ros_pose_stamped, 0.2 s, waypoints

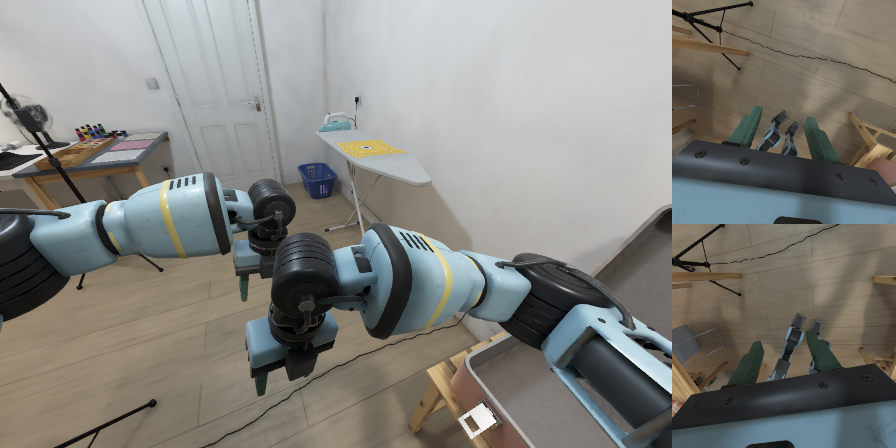R 365 80 411, -10 22 -97, 44 -86 -24, 60. L 528 160 408, -11 23 -97, 43 -87 -25, 60. Base. Head 0 34. Camera 213 0 799, 82 0 -57, 0 -100 0
right_pose: {position: {x: 0.3654, y: 0.0798, z: 0.4113}, orientation: {x: -0.965, y: -0.231, z: 0.024, w: 0.119}}
right_gripper: {position: 0.0597}
left_pose: {position: {x: 0.5277, y: 0.1597, z: 0.4078}, orientation: {x: -0.965, y: -0.227, z: 0.028, w: 0.125}}
left_gripper: {position: 0.0598}
base: {forward: 0.0000, left: 0.0000, turn_left: 0.000}
head: {pan: 0.001, tilt: 0.602}

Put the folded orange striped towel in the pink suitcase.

right_pose: {position: {x: 0.3653, y: 0.0797, z: 0.4113}, orientation: {x: -0.965, y: -0.231, z: 0.023, w: 0.119}}
left_pose: {position: {x: 0.5276, y: 0.1597, z: 0.4079}, orientation: {x: -0.965, y: -0.227, z: 0.028, w: 0.126}}
base: {forward: -0.0031, left: 0.0093, turn_left: 0.131}
